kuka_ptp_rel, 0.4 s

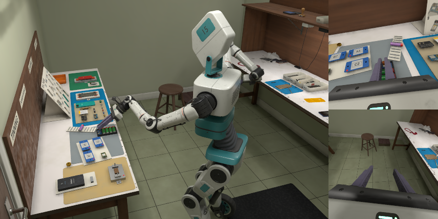R joints 139 58 63 137 115 103 -146, -5 -614 151, 41 -66 -62, -85 -53 0, 76. L joints 56 6 -47 57 -11 -84 -104, 725 243 50, 60 54 -59, 68 -74 1, 10. Torso joints 335. Base. Camera -365 1521 1035, 39 -79 -47, -90 -44 -1

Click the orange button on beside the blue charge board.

L: PTP_REL {A1 -0.56, A2 -0.28, A3 -0.30, A4 -1.29, A5 -0.41, A6 1.31, A7 0.92}
L: GRIP(0.0)
